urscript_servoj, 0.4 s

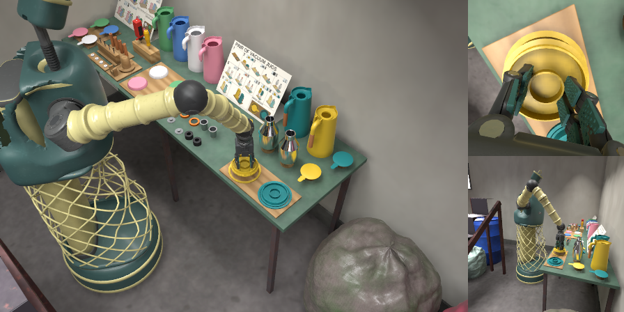R joints 117 17 24 98 -58 -35 -34, 759 -163 72, 1 0 -100, 99 -14 1, 49. Torso joints 697. Base. Camera 471 -1505 1665, 12 65 -75, 98 -19 -1
servoj([2.0389, 0.2995, 0.4232, 1.7107, -1.0074, -0.6140, -0.5928])
rq_move(143)
set_torso([0.697])
set_base([0.000, 0.000, 0.0000])

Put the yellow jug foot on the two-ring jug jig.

servoj([2.0024, 0.2824, 0.4094, 1.6925, -1.0161, -0.5821, -0.5843])
rq_move(165)
set_base([0.000, 0.000, -0.0001])
